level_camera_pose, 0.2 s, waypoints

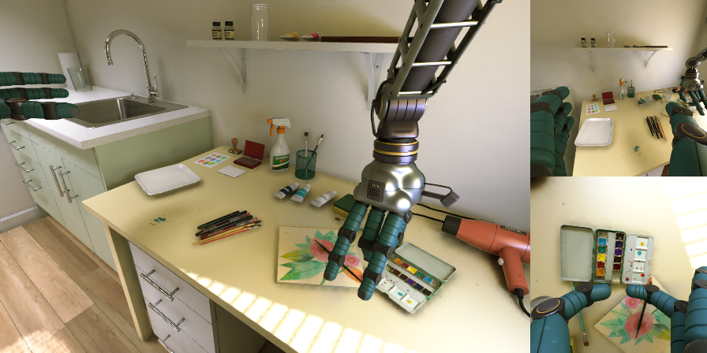R 286 448 488, 6 99 -14, -73 -6 -68, 28, tips 0 -29 208, 37 159 211, 0 27 211, -37 164 206. L -486 135 654, 79 10 60, 61 1 -79, 202, tips 0 120 232, 37 -117 234, 0 -117 234, -37 -117 234. Camera 492, 1 45 89, 100 -1 0
R571612372506599486427494432028t500500500i500500500m500500500r500500500 L378534414579510560561501421202t500500500i500500500m500500500r500500500

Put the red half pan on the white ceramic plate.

R572614371503599484420493441028i500503497 L379534414579510560561501420202
